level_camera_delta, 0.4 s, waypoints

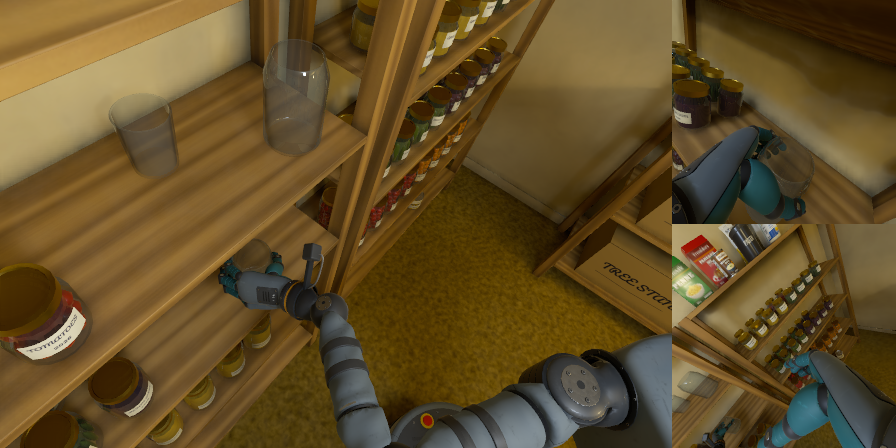R 626 306 415, -91 41 -3, 7 23 97, 96, tips 15 -12 123, 21 106 124, 4 106 125, -13 107 122, -28 104 102. L -64 723 406, -20 55 81, 97 0 24, 73, tips 16 -3 125, 21 -90 125, 4 -93 125, -13 -92 121, -27 -91 109. Camera 1708, 12 81 57, 99 -14 0

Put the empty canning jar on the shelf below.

R500500500500500500500 L485533517500504500485t501475499i500512500m500507499r501505500l500500500
